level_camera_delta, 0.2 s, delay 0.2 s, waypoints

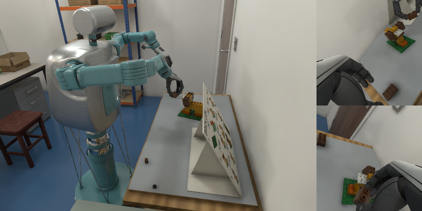R 72 488 1068, 0 100 0, 87 0 50, 26, tips 15 25 124, 21 66 125, 4 66 126. L 19 437 1380, 0 100 0, -90 0 43, 43, tips 15 -18 124, 21 -76 125, 4 -76 125. Base. Camera 659, -2 47 88, 100 4 0

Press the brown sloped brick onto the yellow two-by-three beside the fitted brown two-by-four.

R578476512501454501486t502523493i499485496m500491497 L500500500500499499499t500500500i500500500m500500500 B500500500
